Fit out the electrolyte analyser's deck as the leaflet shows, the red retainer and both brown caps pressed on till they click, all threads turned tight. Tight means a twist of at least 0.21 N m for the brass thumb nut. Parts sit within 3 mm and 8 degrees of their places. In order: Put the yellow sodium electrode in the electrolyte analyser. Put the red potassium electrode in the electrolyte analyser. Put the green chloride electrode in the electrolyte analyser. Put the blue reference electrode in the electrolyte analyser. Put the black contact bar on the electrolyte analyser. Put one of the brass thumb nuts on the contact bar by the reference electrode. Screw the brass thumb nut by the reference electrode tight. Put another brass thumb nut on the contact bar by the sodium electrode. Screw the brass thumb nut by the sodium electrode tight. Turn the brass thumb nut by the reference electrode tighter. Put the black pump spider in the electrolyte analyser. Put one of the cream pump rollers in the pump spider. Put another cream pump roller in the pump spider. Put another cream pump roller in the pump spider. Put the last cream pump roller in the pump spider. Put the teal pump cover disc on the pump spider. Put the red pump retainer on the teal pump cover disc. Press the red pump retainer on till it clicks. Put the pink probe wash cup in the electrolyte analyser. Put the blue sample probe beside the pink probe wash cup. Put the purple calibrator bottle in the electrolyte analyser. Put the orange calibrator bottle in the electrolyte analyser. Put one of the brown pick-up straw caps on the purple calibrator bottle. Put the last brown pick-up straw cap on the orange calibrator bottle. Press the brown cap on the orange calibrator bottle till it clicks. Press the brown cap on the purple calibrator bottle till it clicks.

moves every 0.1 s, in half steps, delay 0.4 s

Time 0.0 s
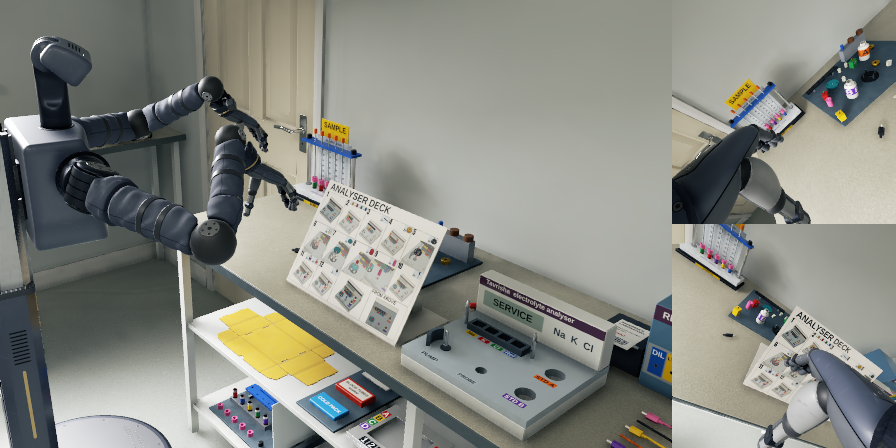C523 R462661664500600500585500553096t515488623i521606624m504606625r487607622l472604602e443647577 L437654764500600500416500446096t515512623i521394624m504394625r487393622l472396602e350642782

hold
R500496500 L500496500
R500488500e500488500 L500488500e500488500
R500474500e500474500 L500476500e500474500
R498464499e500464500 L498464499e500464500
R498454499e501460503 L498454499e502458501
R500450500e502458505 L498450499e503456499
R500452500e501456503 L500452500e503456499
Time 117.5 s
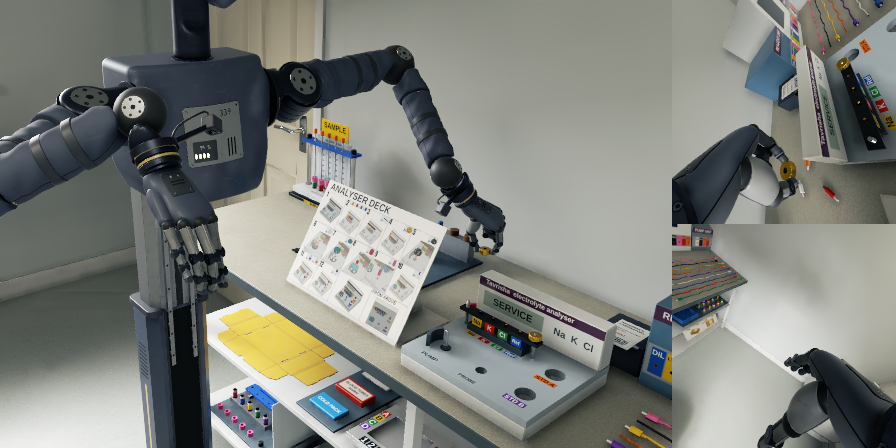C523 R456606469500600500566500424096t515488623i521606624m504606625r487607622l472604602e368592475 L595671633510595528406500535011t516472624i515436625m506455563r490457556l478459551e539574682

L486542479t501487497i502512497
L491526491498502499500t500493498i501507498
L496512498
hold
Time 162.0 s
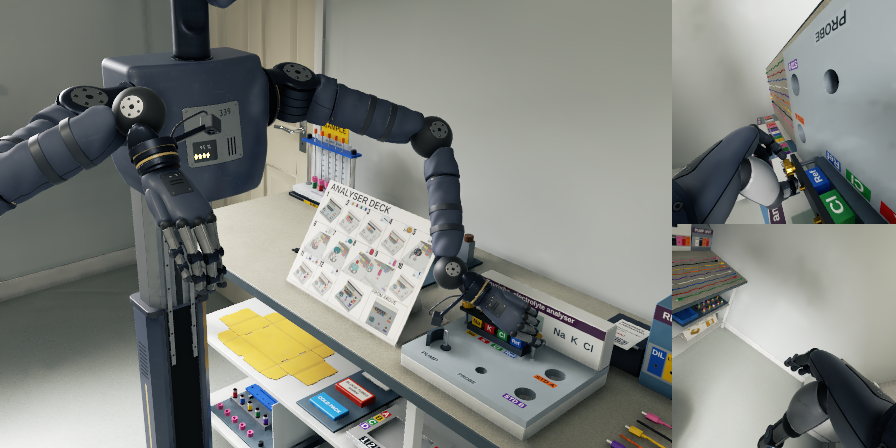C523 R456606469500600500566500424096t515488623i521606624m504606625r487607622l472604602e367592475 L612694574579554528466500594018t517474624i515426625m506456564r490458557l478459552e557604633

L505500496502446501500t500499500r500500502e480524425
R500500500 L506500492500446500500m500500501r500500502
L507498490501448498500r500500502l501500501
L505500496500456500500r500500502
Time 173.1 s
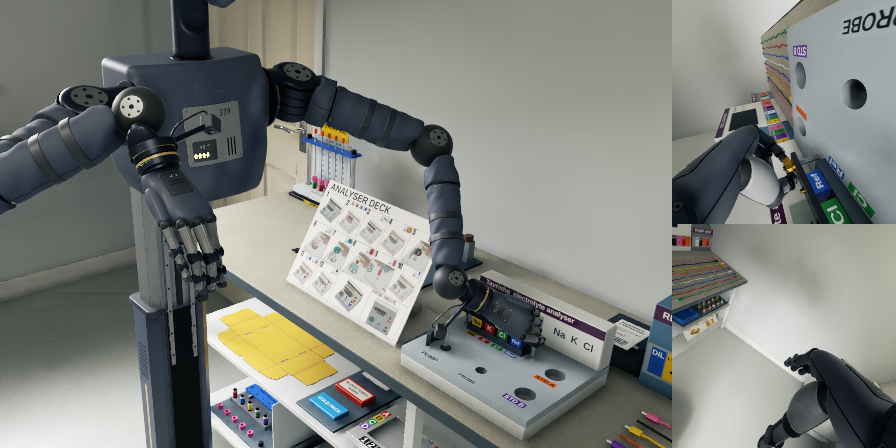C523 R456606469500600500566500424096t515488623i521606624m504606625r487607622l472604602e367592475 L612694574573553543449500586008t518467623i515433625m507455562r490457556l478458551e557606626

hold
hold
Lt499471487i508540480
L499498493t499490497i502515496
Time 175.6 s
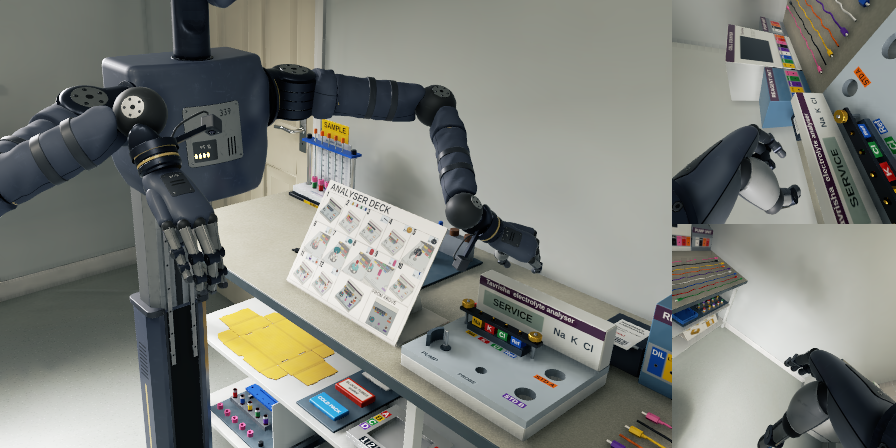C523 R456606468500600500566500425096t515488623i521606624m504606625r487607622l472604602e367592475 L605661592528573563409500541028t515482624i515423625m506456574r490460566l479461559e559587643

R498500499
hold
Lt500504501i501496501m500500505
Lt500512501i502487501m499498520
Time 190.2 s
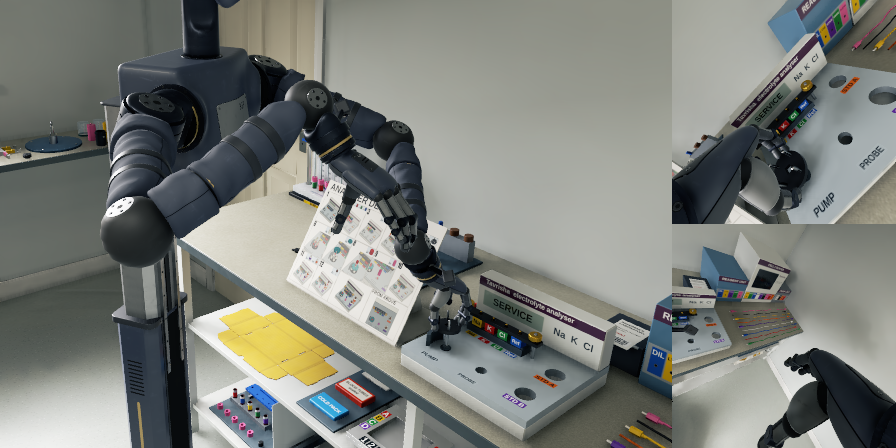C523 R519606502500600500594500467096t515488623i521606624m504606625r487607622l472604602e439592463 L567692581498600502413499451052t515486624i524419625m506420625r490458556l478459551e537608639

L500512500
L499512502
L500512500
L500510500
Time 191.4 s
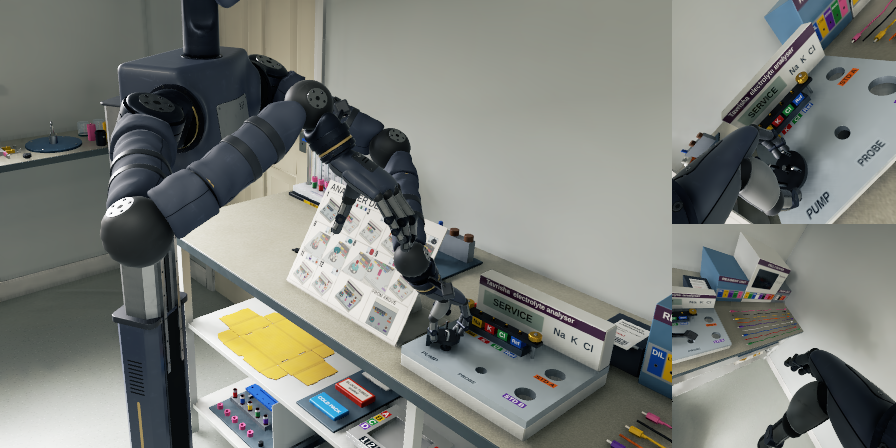C523 R519606502500600500594500467096t515488623i521606624m504606625r487607622l472604602e439592463 L567699581498600503413500450052t515486624i524419625m506420625r490458556l478459551e535612638

L500512500
L500512500e498500493
L500510500
L500506500
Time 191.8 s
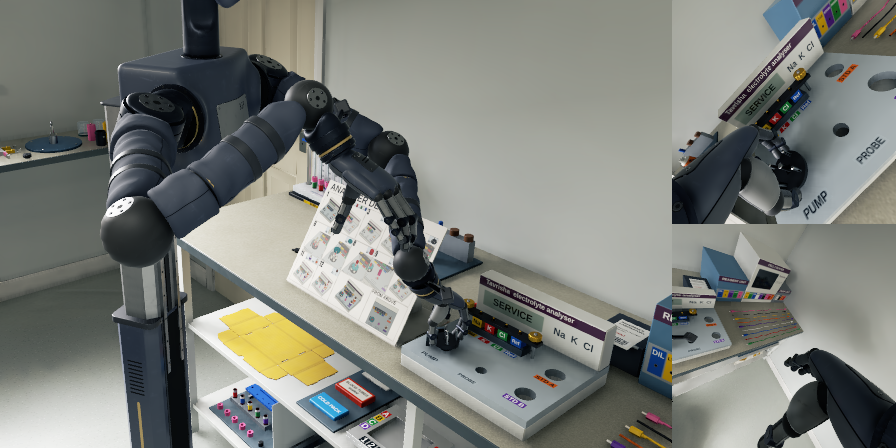C523 R519606502500600500594500467096t515488623i521606624m504606625r487607622l472604602e439592463 L567701581498600502413500450052t515486624i524419625m506420625r490457556l478459551e534614637

hold
hold
L500500500
hold
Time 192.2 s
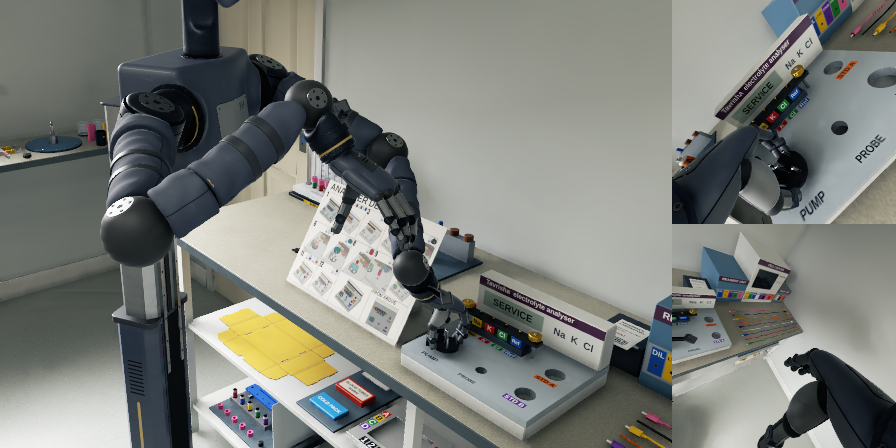C523 R519606502500600500594500467096t515488623i521606624m504606625r487607622l472604602e439592463 L567703581498600503413500450052t515486624i524419625m506420625r490457556l478459551e533614636

Lt500489499i499506500m500507498
Lt500496500i500502500m500502500
L500498500t500501500i500499500m500499500
Lt500502500i500498500m500498500
L498496499t500503500i500496500m500497500
L498488499t500504500i500496500m500496500
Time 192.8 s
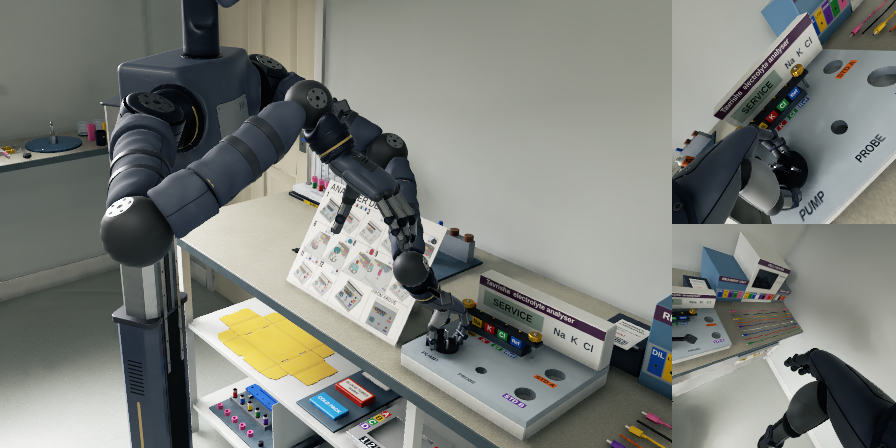C523 R519606502500600500594500467096t515488623i521606624m504606625r487607622l472604602e439592463 L567704581498600503413500450052t515486624i524419625m506420625r490457556l478459551e533615636

L500476500t500506500i500495500m500494500r500502503l500500503
L500460500r500501503l500501503
L501448503r500502507l501502506
L499450502r500500504
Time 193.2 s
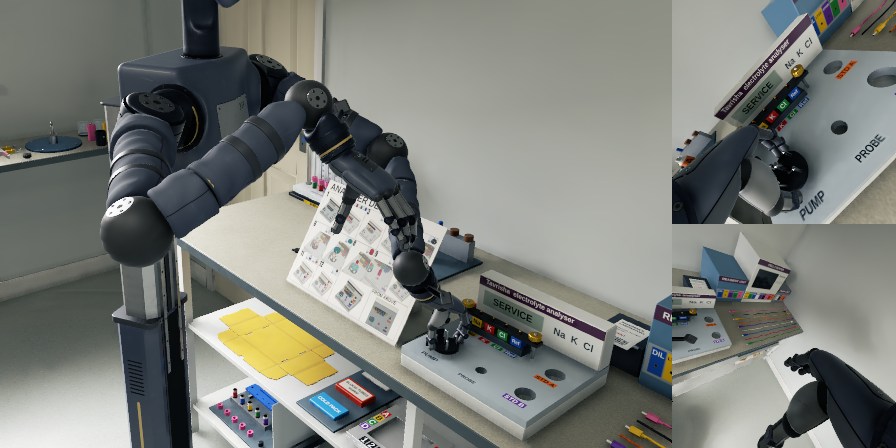C523 R519606502500600500594500467096t515488623i521606624m504606625r487607622l472604602e439592463 L567703581498600503413500450058t515489624i524416625m506417625r490457556l478459551e533614636

L500458500r500500504l500500503
L500476500r500500502l500500502
Lr500500502l500500502
hold
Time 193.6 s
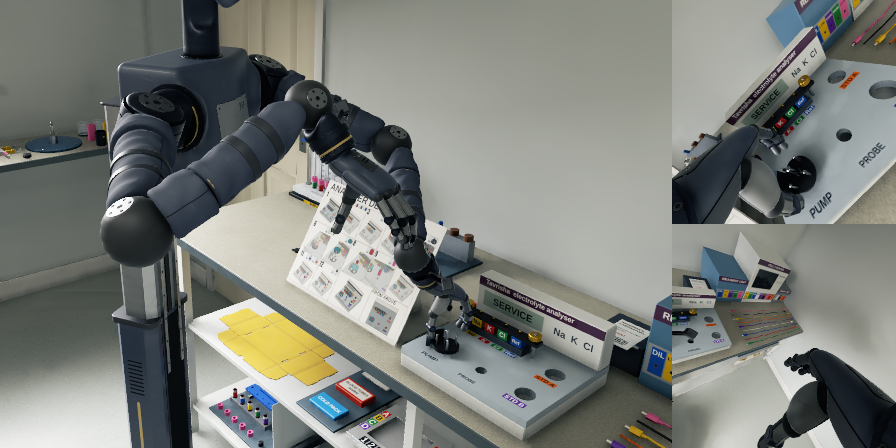C523 R519606502500600500594500467096t515488623i521606624m504606625r487607622l472604602e439592463 L567694581498600502413500450067t515494625i524412625m506412625r490459562l479460556e535611638

Lr500501501
Lr500501501
hold
hold
hold
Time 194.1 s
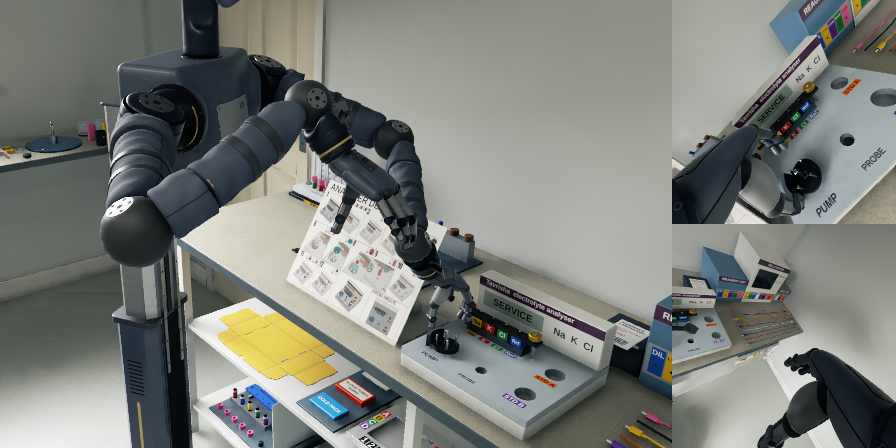C523 R519606502500600500594500467096t515488623i521606624m504606625r487607622l472604602e439592463 L567690581498600503413500450068t515495624i524412625m506412625r490459565l479461559e537608640

hold
Lt500501500i499499500m500501500
L497500501t500504501i498495501m499511498
Lt500510500i495488500m498533481e503494499
Lt500514499i493486499m499540463
Lt500513498i493489498m501528457
Lm501512472
hold
Lm500502494
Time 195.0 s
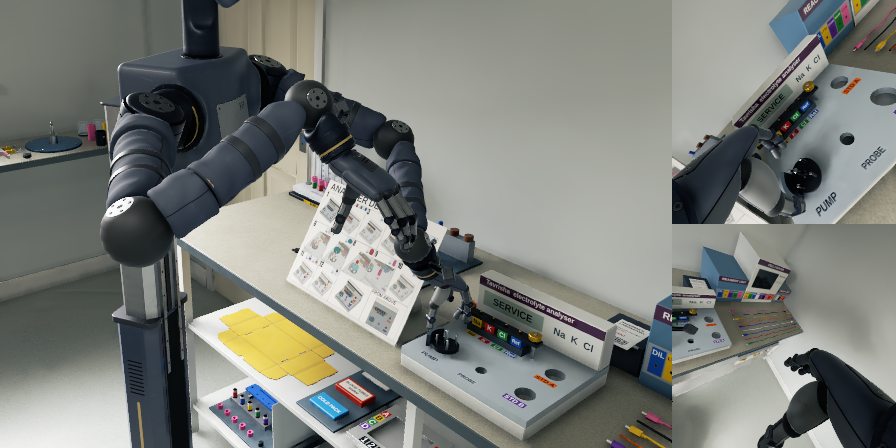C523 R519606502500600500594500467096t515488623i521606624m504606625r487607622l472604602e439592463 L567690581498600503413500450069t515497625i523408626m506419624r490460566l479461559e537608640

L500500500
L506494508t500492501i500508501
L514480521t500489501i500512501
L526468544502498501500t500486501i500511501
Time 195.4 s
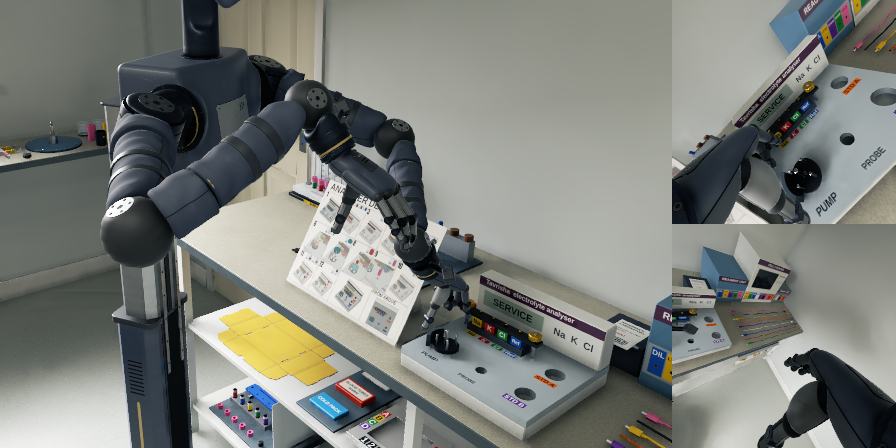C523 R519606502500600500594500467096t515488623i521606624m504606625r487607622l472604602e439592463 L567690581498600503413500450071t515512623i515396624m506456578r490460566l479461559e537607640

L536464566t500488500i500506499
L545460585501496503500t500488500i500508499e513460573
L550454602503494503500t500487500i500509499e508456582
L550450608503494503500t500488500i500511500e502456589
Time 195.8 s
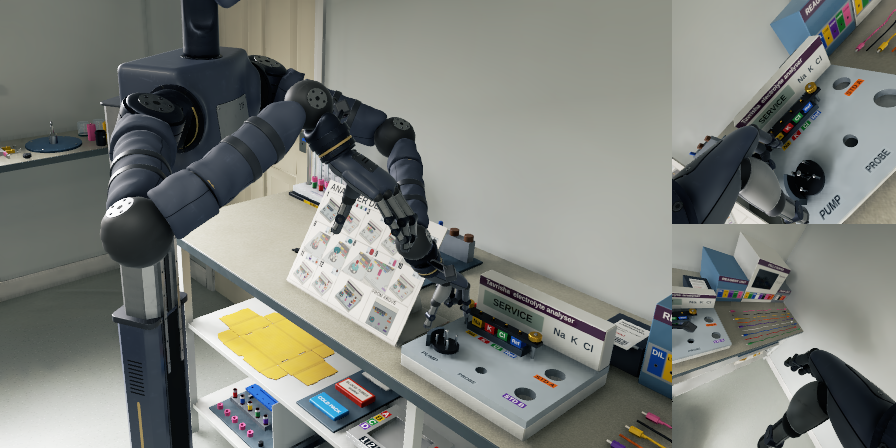C523 R519606502500600500594500467096t515488623i521606624m504606625r487607622l472604602e439592463 L568688583498600503413500450059t515505624i515404627m506457574r490460566l479461559e538606642

L545450610504494501500t500499500i500501500e495458589
L540460613506494502500t500496500i500505500m501500499r500500499l500500499e488466584
L536480618505492504500t500499500m500499500r500500501l501500500e481480580
L531502623505492504500t500497500i500505500e476488576
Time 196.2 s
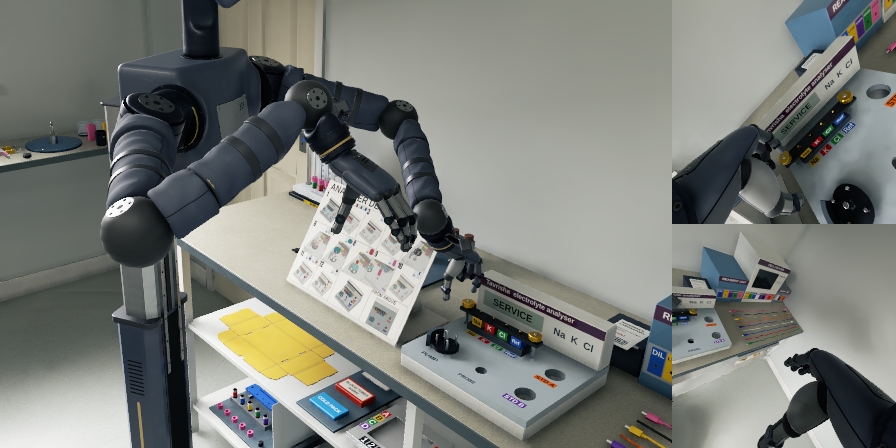C523 R519606502500600500594500467096t515488623i521606624m504606625r487607622l472604602e439592463 L577680600497600504415500448038t515490624i515416625m506457574r490460566l479461559e540599657

L525516627505492504500t500501500i500501500r500500501l500500501e473492571
L519520627505492504500t500494499i500506499m500500499r500500499l500500499e471496566
L511522627505490504500t500497500i500502500m501500500r500500499l500501500e471496560
L500522626507490504500t500496500i500505500
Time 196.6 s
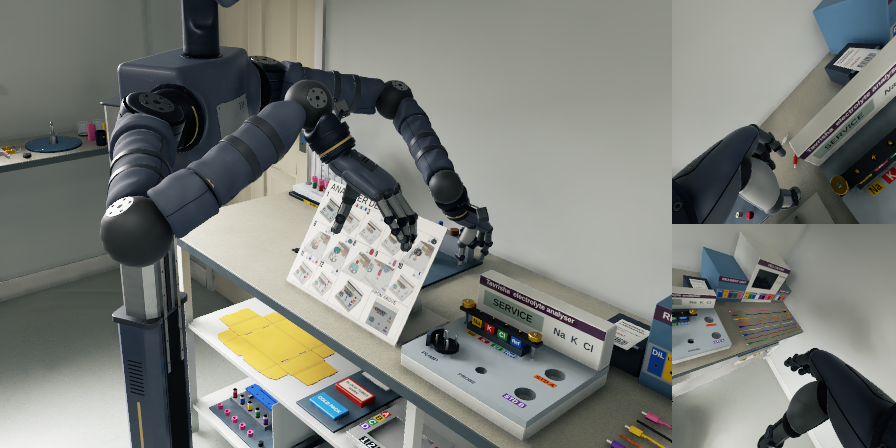C523 R519606502500600500594500467096t515488623i521606624m504606625r487607622l472604602e439592463 L586672624495600507417500444029t515484624i515422625m506457574r490460565l479461559e538592675

L492522625507490504500t500501500i500499500m500500501r500500501l500500501
L484524625505490504500t500501500i500499500
L476524624505490504500
L468522624505492504500e459494552
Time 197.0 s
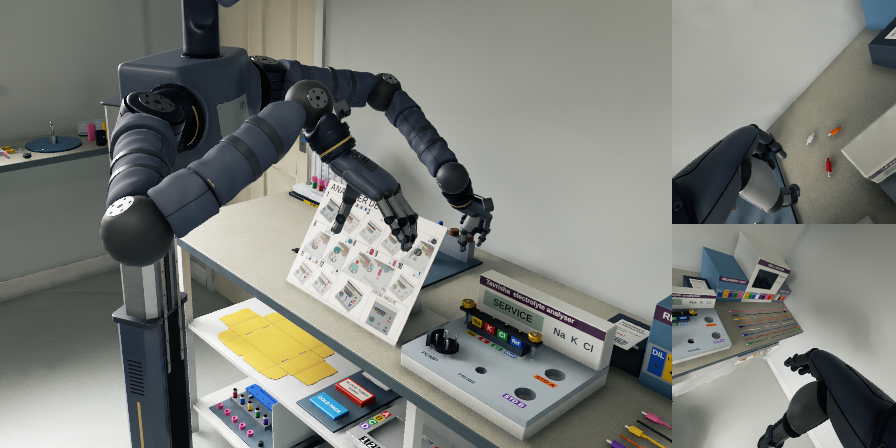C523 R519606502500600500594500467096t515488623i521606624m504606625r487607622l472604602e438592463 L590676652491599510421499439024t515480624i515426625m506456574r490460566l479461559e532590689

L462522622505492504500e457490550
L455520618505490504500
L445522615505490504500
L440524611505492504500
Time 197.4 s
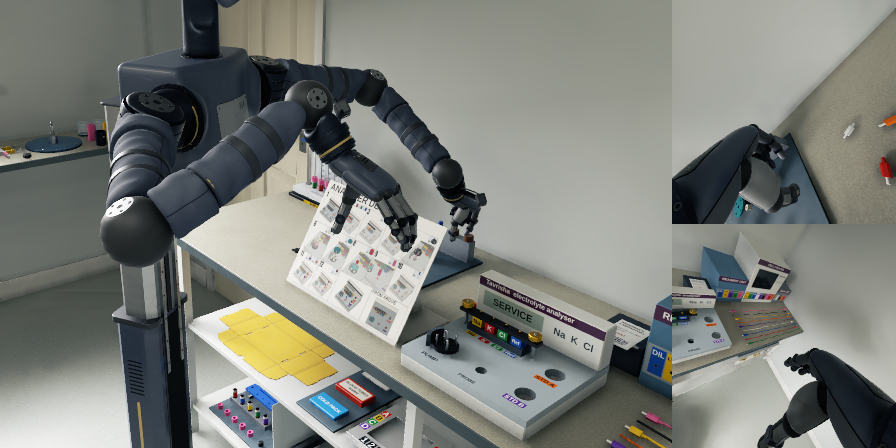C523 R519606502500600500594500467096t515488623i521606624m504606625r487607622l472604602e438592463 L587681678487598513426499433025t515481624i515426625m506456574r490460566l479461560e523591702

L435528607505494504500
L430536602503494505500
L428546597503494503500
L430552589503494503500
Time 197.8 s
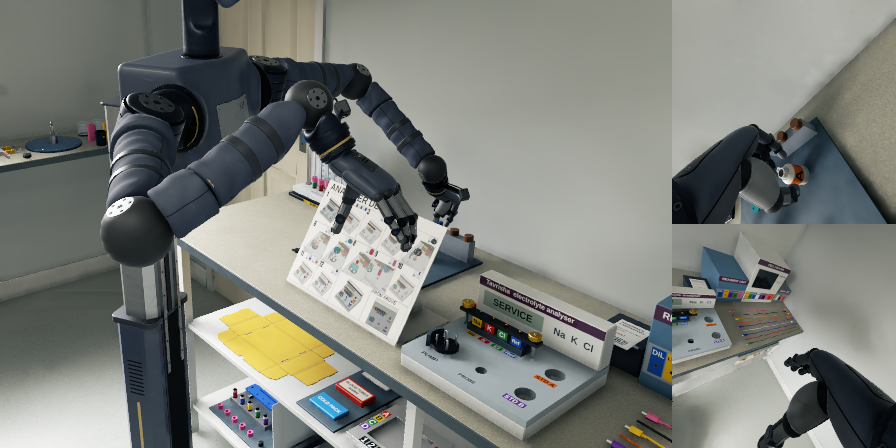C523 R519606502500600500594500467096t515488623i521606624m504606625r487607622l472604602e439592463 L577685704483597516430500428025t515481624i515426625m506456575r490460566l479461560e513589712

L431556581503494503500
L439554567
L450550552502498501500e506512495
L469540532e511512491
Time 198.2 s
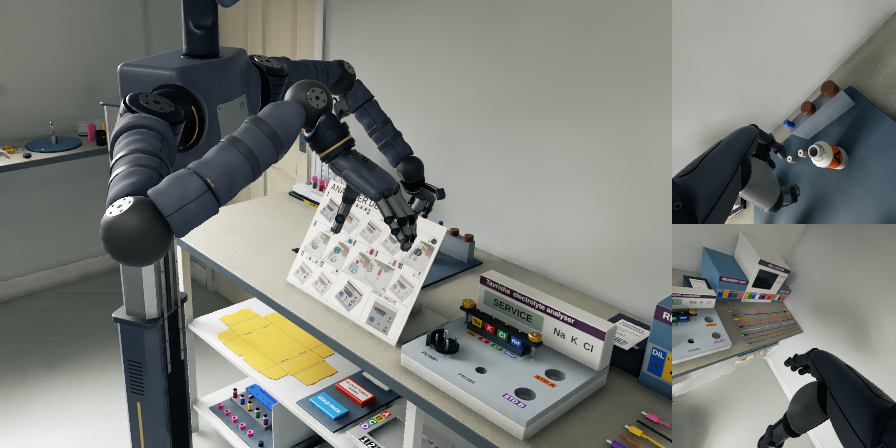C523 R519606502500600500594500467096t515488623i521606624m504606625r487607622l472604602e439592463 L563693726480596518434500425025t515481624i515426625m506456575r490460566l479461560e503588720

L485528514e509514492
L492516506e503514497
L497506501
hold
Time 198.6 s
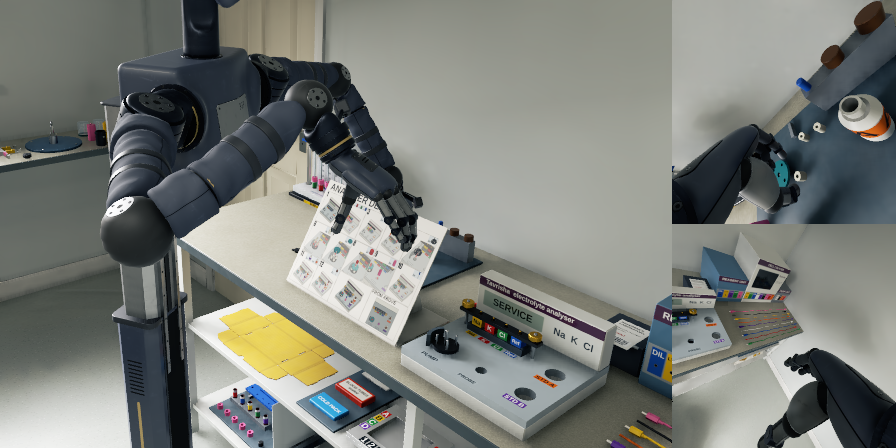C523 R519606502500600500594500467096t515488623i521606624m504606625r487607622l472604602e439592463 L549705741477596518436500423025t515481624i515426625m506456575r490460566l479461560e501591720

L500500500
hold
L500504500t500495500i500504500
L500512500499498502500
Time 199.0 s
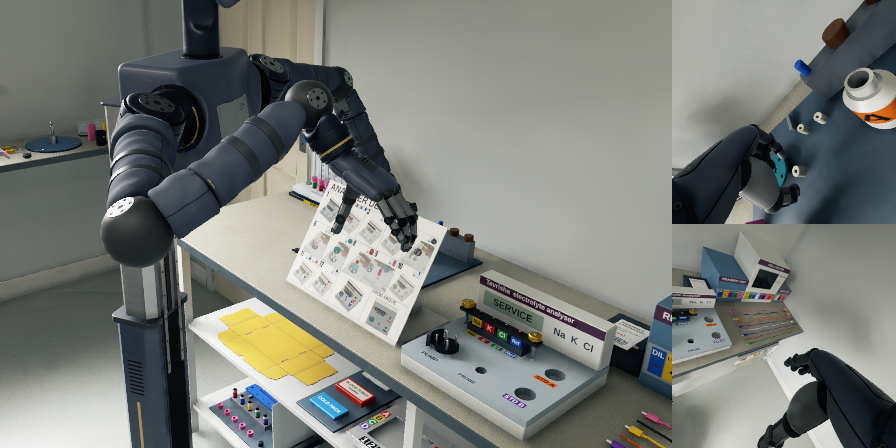C523 R519606502500600500594500467096t515488623i521606624m504606625r487607622l472604602e439592463 L547709743478596519436500423025t515481624i515426625m506456575r490460566l479461560e502593719

L500518500i500504500
L500520500t500496500i500504500
L500518500i500504500
L500512500t500496500i500504500
L498506499t500496500i500504500
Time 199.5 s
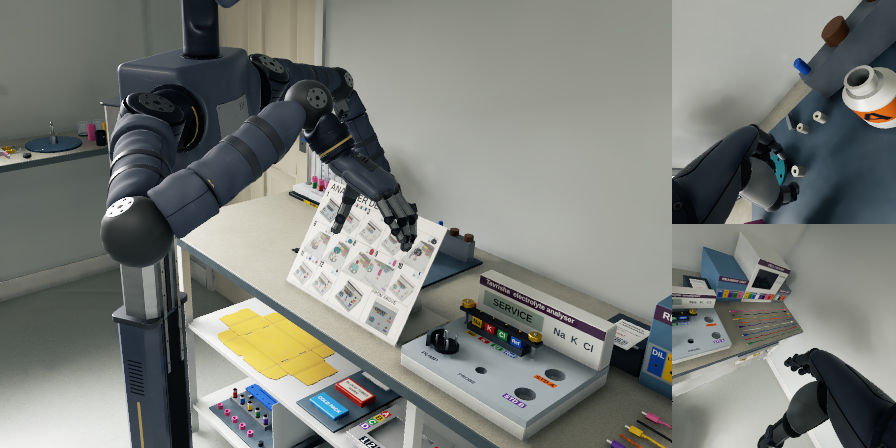C523 R519606502500600500594500467096t515488623i521606624m504606625r487607622l472604602e439592463 L547710743477596518437500423020t515477624i515428625m506456575r490460566l479461560e503594719

Lt500496500i500504500
L500500500t500496500i500504500
Lt500496500i500505500
Lt500496500i500505500
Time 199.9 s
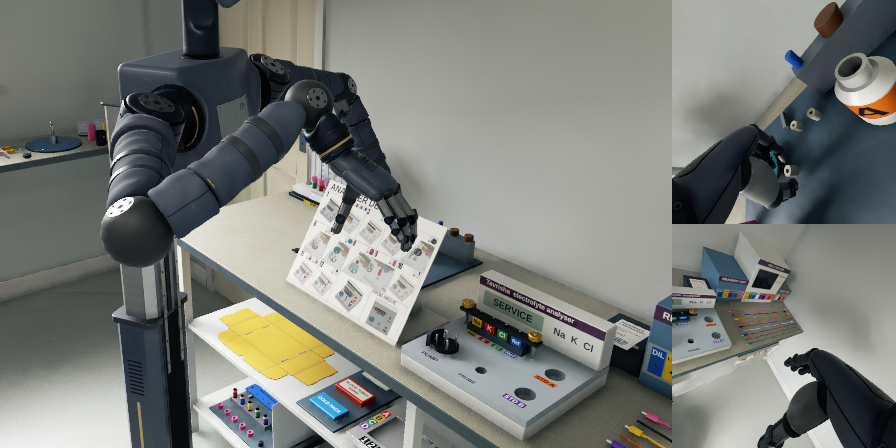C523 R519606502500600500594500467096t515488623i521606624m504606625r487607622l472604602e439592463 L547714743477596518437499423014t515474624i515432625m506456574r490460566l479461560e505596717

Lt499496500i500505500
Lt499496500i500505500
Lt500497499i500504499m500500499r500500499l500500499
Lt501493497i501508497m500500497r500500497l500500498
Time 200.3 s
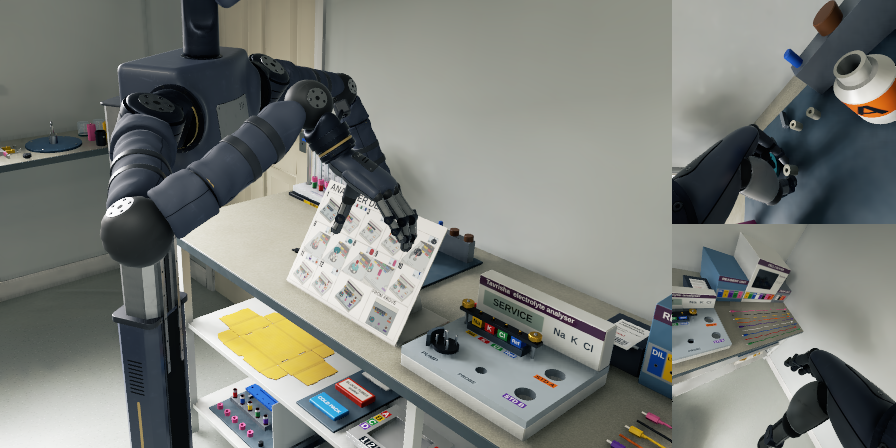C523 R519606502500600500594500467096t515488623i521606624m504606625r487607622l472604602e439592463 L547714743477596518437499423007t515469624i516437625m506456575r490460566l479461560e505597717

L500494500t502489496i502511496l501500497
L501482498m500500497r500500497
L504464489500498500500t502488497m500500497r500500497l501499497
L511448472500494500500m500500497r500500497
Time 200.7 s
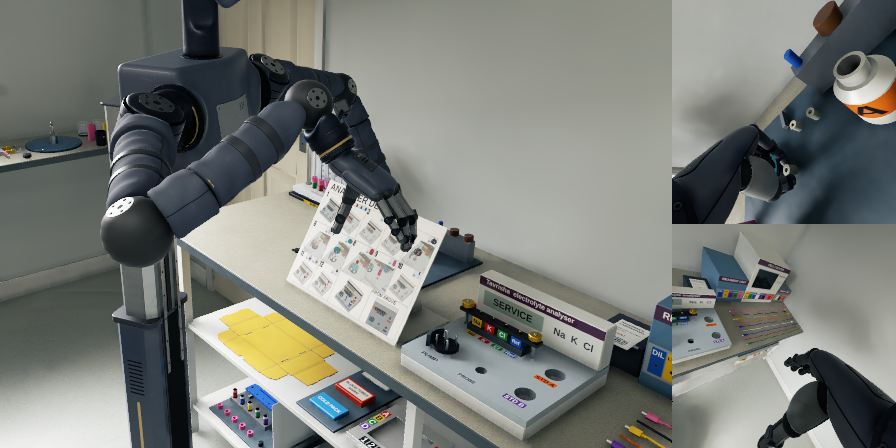C523 R519606502500600500594500467096t515488623i521606624m504606625r487607622l472604602e439592463 L547714743477596518437499423004t515467625i515440626m506456574r490460566l479461560e505597717

L523440446500486500500m500500497r500500497l500500498
L533436420500478500500i502511496m500500497r500500497l500500498
L541436402500472500500
L545440395499466502500m500500497r500499497l500499498
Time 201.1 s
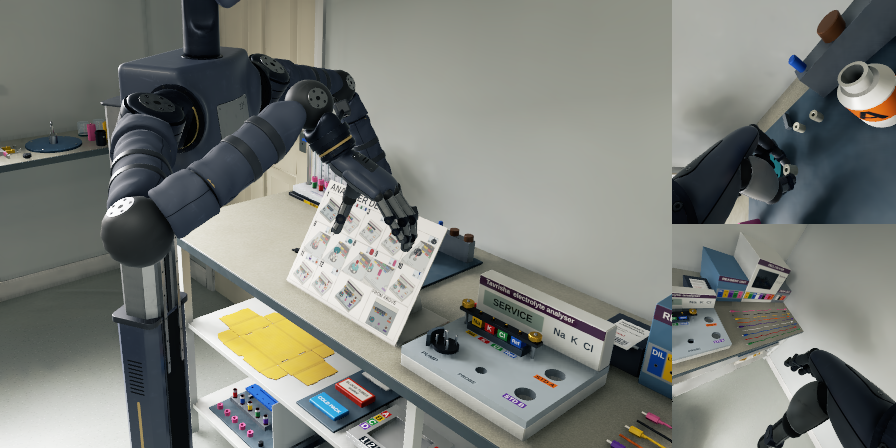C523 R519606502500600500594500467096t515488623i521606624m504606625r487607622l472604602e439592463 L548710742477596518437499422002t515466624i516441625m506456571r490460563l479461556e503594719

L546442393499462502500e554500462
L547442391499462502500m500500497l500499498
L547442391502462501500r499499499
L544442392502462501500
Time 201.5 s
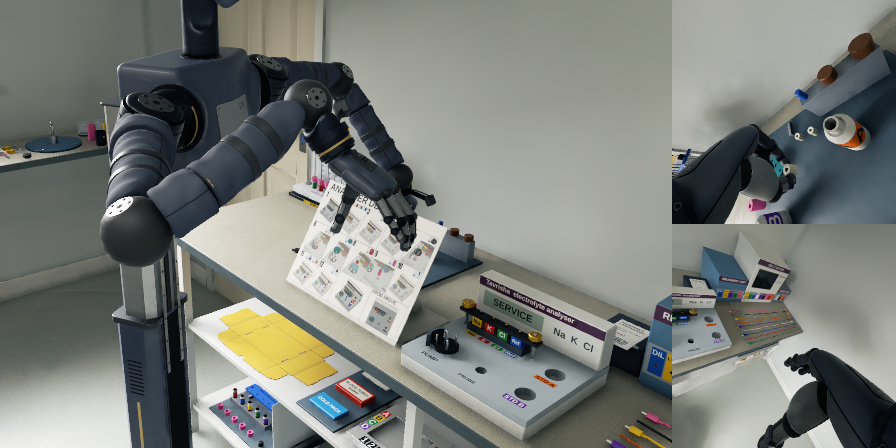C523 R519606502500600500594500467096t515488623i521606624m504606625r487607622l472604602e439592463 L553699730475596515447500415002t515466624i516441625m506456567r491460559l479460554e504590719

L540444397499466502500
L537452409499474502500m500499499r500498499l500499499
L531460428500480500500e540494452
L523470446500486500500
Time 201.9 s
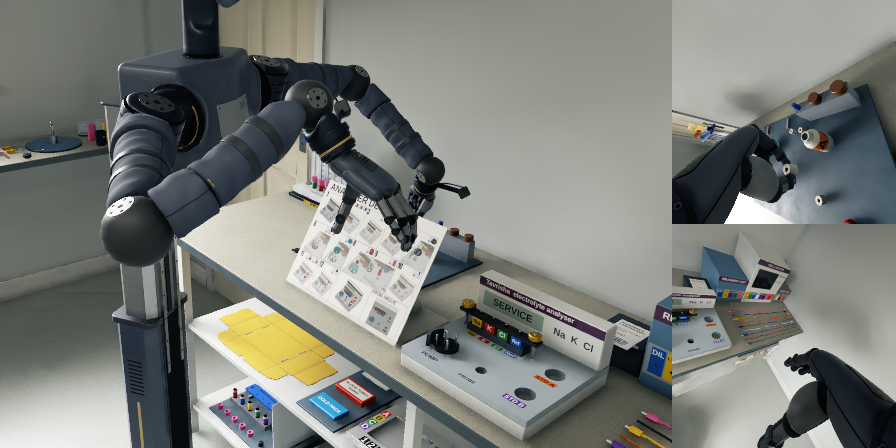C523 R519606502500600500594500467096t515488623i521606624m504606625r487607622l472604602e439592463 L563684704472596507475500403002t515466624i516441625m506456564r490459557l478459552e515590710

L515480467500492500500
L505494485
hold
hold
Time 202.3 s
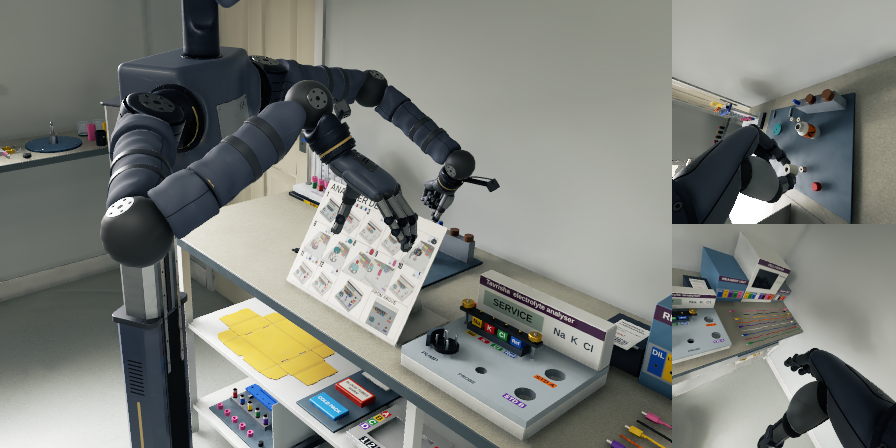C523 R519606502500600500594500467096t515488623i521606624m504606625r487607622l472604602e439592463 L571674684470595501495500400003t515466624i516441625m506455563r490457556l478458551e525591699

hold
B500500497
B500500486
B500500470
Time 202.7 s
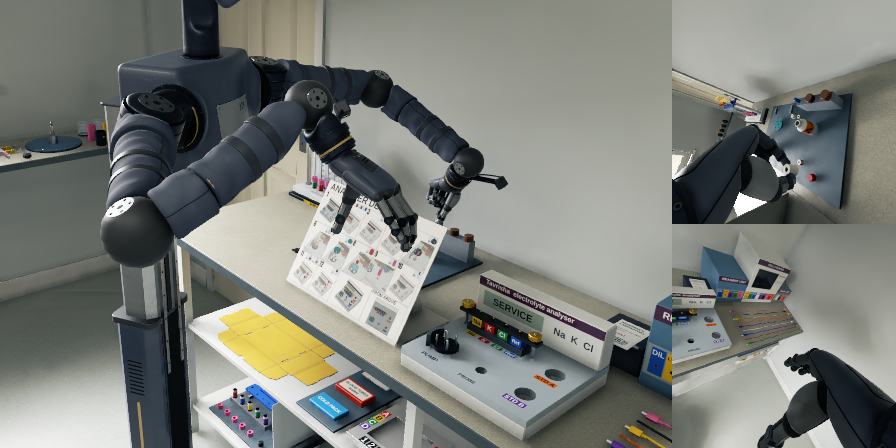C523 R519606502500600500594500467096t515488623i521606624m504606625r487607622l472604602e439592463 L573671680470595500499500400003t515466624i516441625m506455563r490457556l478458550e528590696

R497500497 L499498496 B500500455
L500496494500500500500 B500500443
R496500493 L499496494 B500500435
L501498496 B500500429
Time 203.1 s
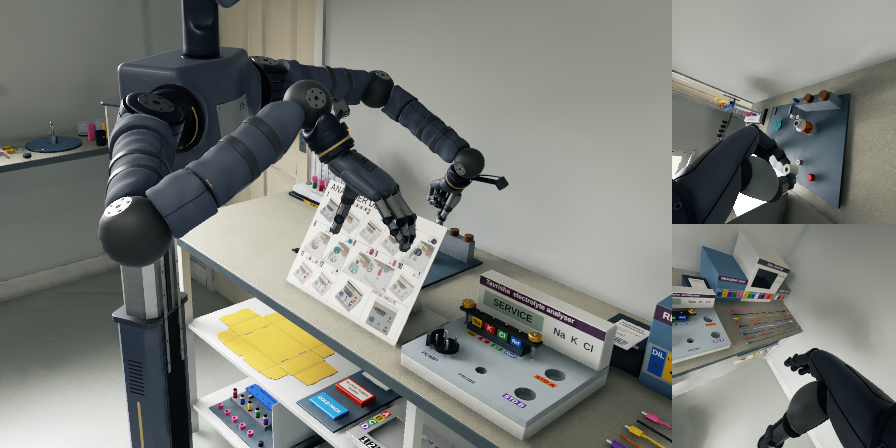C523 R518606502500600500594500467096t515488623i521606624m504606625r487607622l472604602e437592463 L574672679470595500498500400003t515466624i516441625m506455563r490457556l478458550e529590694

R498500500 B500500427
B500500428
B500500433
B500500442
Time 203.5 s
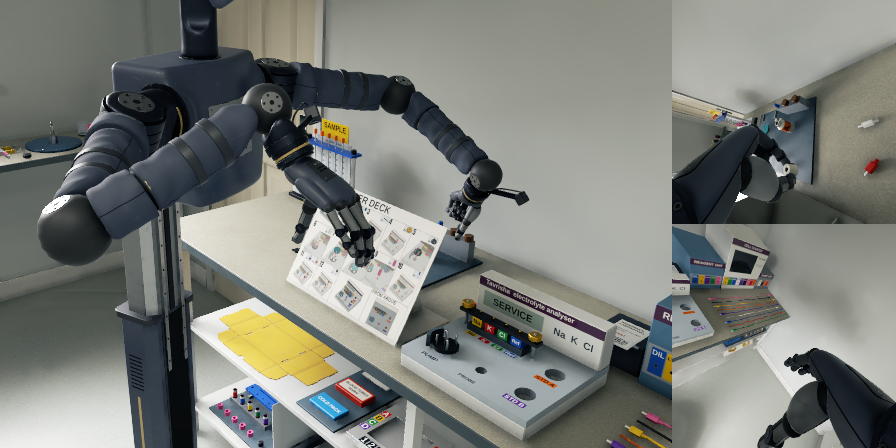C523 R503606489500600500589500454096t515488623i521606624m504606625r487607622l472604602e414592463 L583672657470595504484499401003t515466624i516441625m506455563r490457556l478458550e542590677

B500500453
B500500467
R503498504 L501502504t503488496 B500500482
R505498503 L501502506
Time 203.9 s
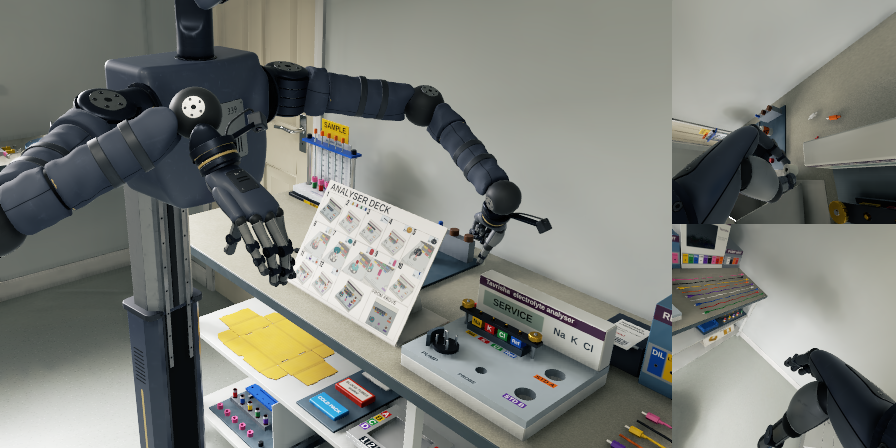C523 R474606474500600500575500434096t515488623i521606624m504606625r487607622l472604602e385592468 L592671618472595511461500408003t515466624i516441625m506455563r490457556l478458550e555590650

hold
R505500503 L501500504
hold
Lt500489497
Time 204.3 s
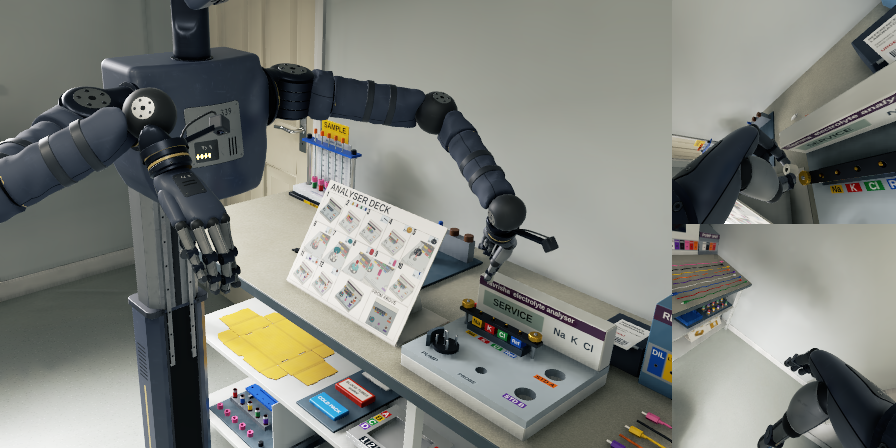C523 R460606469500600500568500426096t515488623i521606624m504606625r487607622l472604602e371592473 L592671600474595514452500412003t516466624i516441625m506455563r490457556l478458550e560590636

R498500498
hold
hold
hold
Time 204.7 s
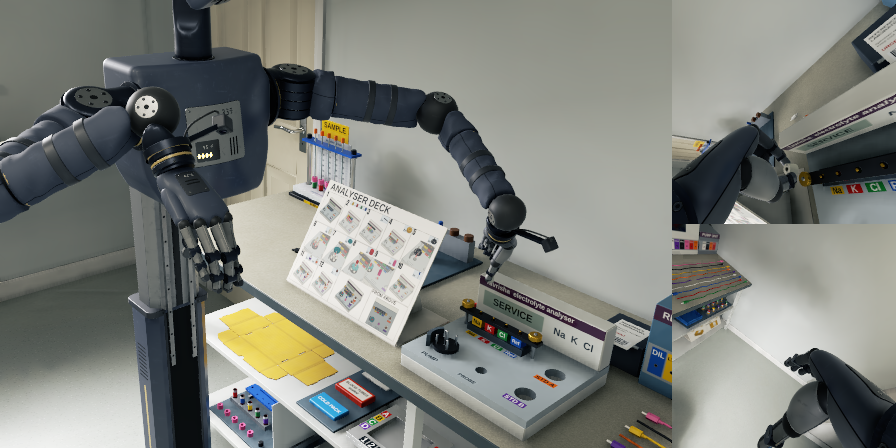C523 R461606470500600500568500427096t515488623i521606624m504606625r487607622l472604602e372592473 L592672601474595514452500412003t517466624i516441625m506455563r490457556l478458550e559590637

E509500
E532499
E565499
E596498
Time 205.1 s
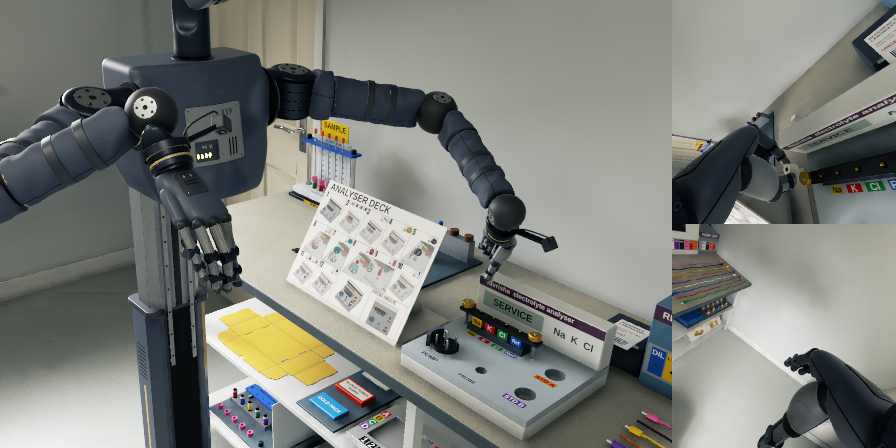C523 R461606469500600500568500427096t515488623i521606624m504606625r487607622l472604602e372592473 L592671601474595514452500412003t516466624i516441625m506455563r490457556l478458550e559590637

E614497
E613497
E593497
E559498
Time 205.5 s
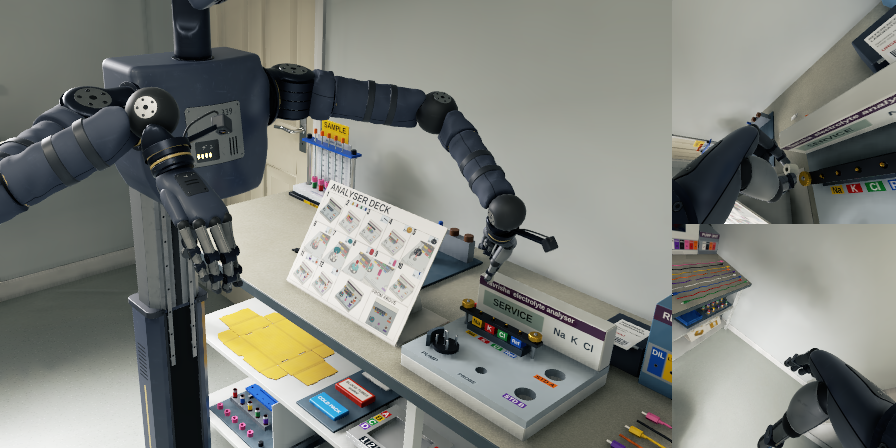C523 R461606470500600500568500427096t515488623i521606624m504606625r487607622l472604602e372592473 L592671601474595514452500412003t516466624i516441625m506455563r490457556l478458550e559590637

hold
hold
hold
hold
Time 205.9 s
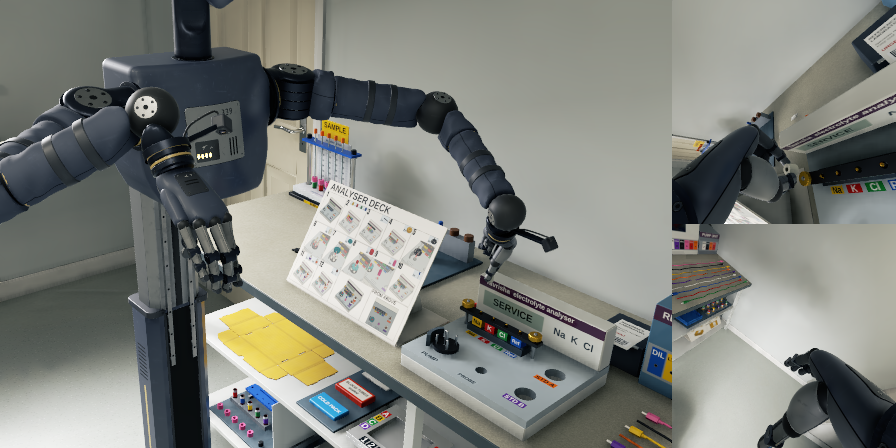C523 R461606470500600500568500427096t515488623i521606624m504606625r487607622l472604602e372592473 L592671601474595514452500412003t516466624i516441625m506455563r490457556l478458550e559590637

hold
hold
L487510486500498500500
L472520472500494500500
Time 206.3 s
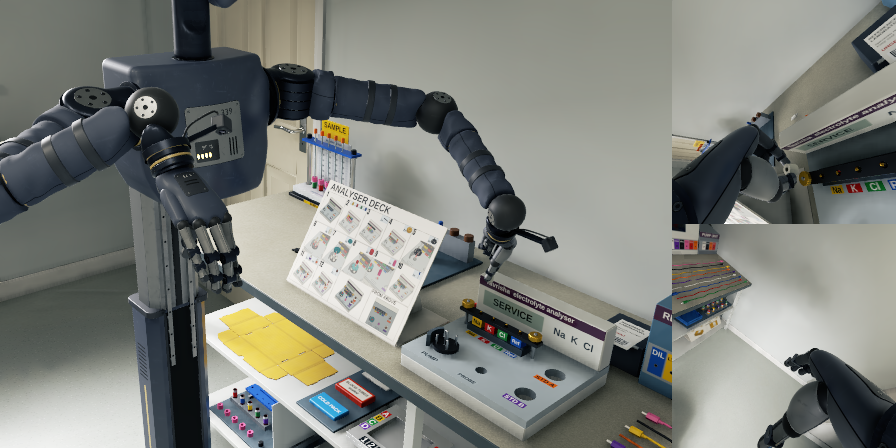C523 R461606469500600500568500427096t515488623i521606624m504606625r487607622l472604602e372592473 L592671601474595514452500412003t516466624i516441625m506455563r490457556l478458550e559590637

L458532455500490500500
L449542443500486500500
L443552436500484500500
L442558438500482500500
L452558450499486502500e487536443
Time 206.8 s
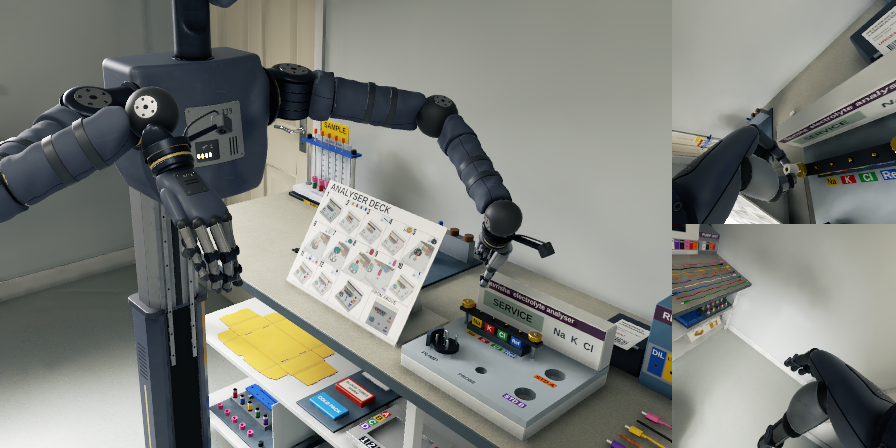C523 R461606470500600500568500427096t515488623i521606624m504606625r487607622l472604602e372592473 L589674598473595513453500411003t516466624i516441625m506455563r490457556l478458550e559592634

L466552466499492502500
L484538483
L494526494
hold
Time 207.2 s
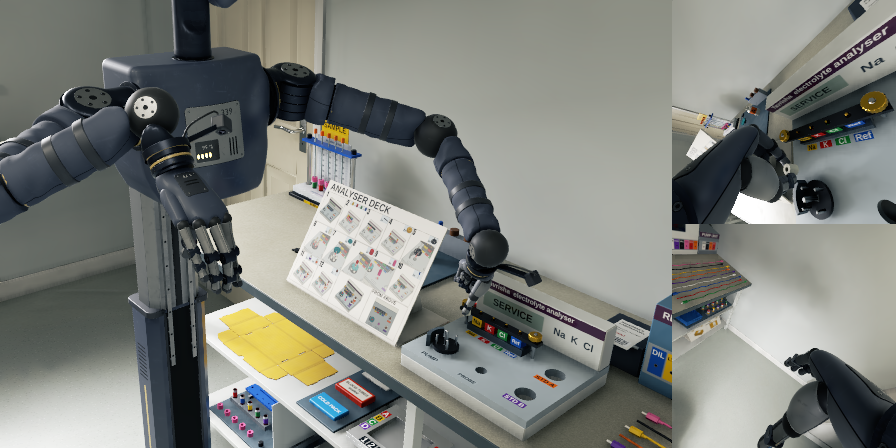C523 R461606469500600500568500427096t515488623i521606624m504606625r487607622l472604602e372592473 L576686584472595510465500406003t516466624i516441625m506455563r490457556l478458550e558600623

hold
L500498500
hold
L500500500
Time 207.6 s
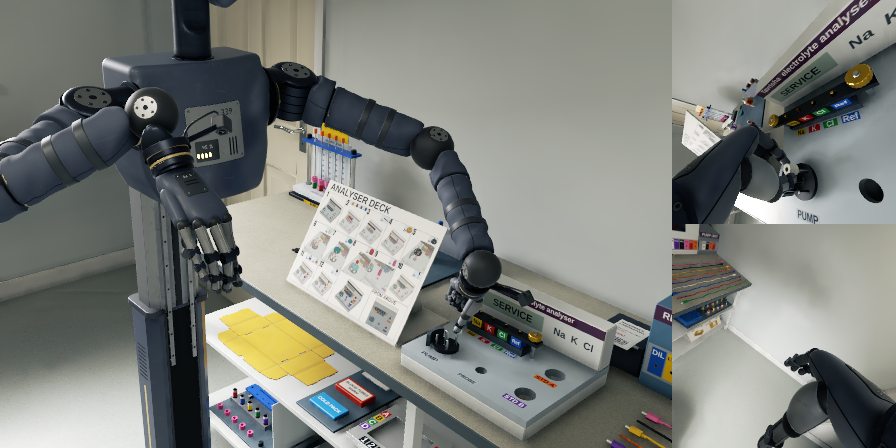C523 R461606469500600500568500427096t515488623i521606624m504606625r487607622l472604602e372592473 L573693581471595509467499406003t516466624i516441625m506455563r490457556l478458550e556605616

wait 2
L498502499502500501500
L496506498504500502500
L498510499
L500512500
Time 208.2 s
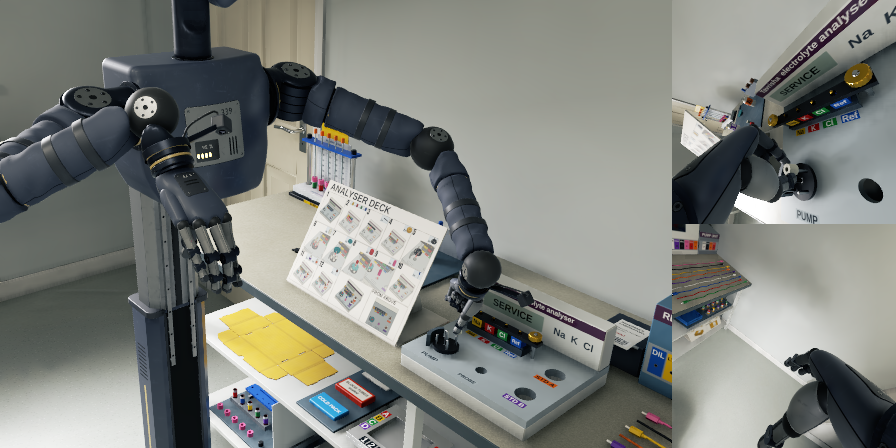C523 R461606469500600500568500427096t515488623i521606624m504606625r487607622l472604602e372592473 L573693581471595509467499406003t516466624i516441625m506455563r490457556l478458550e556605616

L500512500
L499512502
L499512502
L500510500
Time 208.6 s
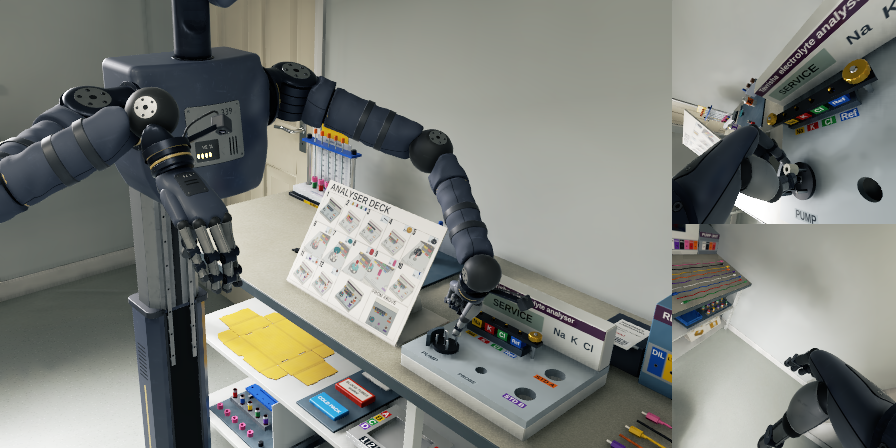C523 R461606469500600500568500427096t515488623i521606624m504606625r487607622l472604602e372592473 L573695580470595511467500406003t516466624i516441625m506455563r490457556l478458550e555606614

L501510498
L500512500
L500512500
L500510500
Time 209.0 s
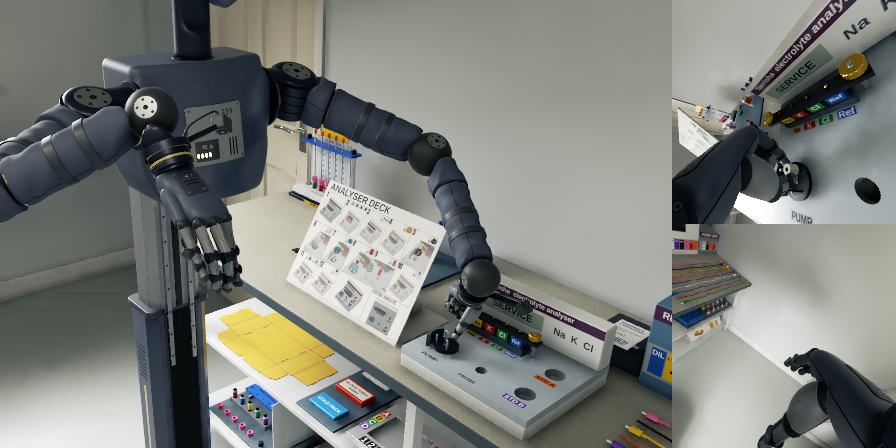C523 R461606470500600500568500427096t515488623i521606624m504606625r487607622l472604602e372592473 L573697581470595511467500406003t516466624i516441625m506455563r490457556l478458550e554608614

L500508500
hold
hold
L500500500
